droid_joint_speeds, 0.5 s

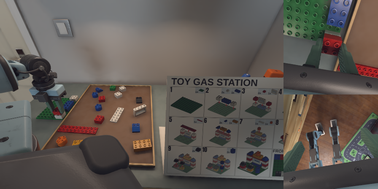R joints 139 39 -79 129 -64 98 -86, 339 -136 178, 0 0 -100, 0 -100 0, 110. L joints 108 135 -84 115 -83 84 30, 138 638 48, 0 0 -100, 76 -65 0, 30. Torso joints 365. Base. Head 53 34. Camera 182 70 425, 50 66 -57, 80 -60 0

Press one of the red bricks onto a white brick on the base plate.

[0.00, 0.01, 0.00, 0.00, 0.00, 0.00, 0.00, 0.00, -0.02, 0.01, 0.05, 0.00, 0.03, 0.03, 0.00, 0.99, 0.000, 0.000, 0.000, 0.000, 0.00, 0.00]
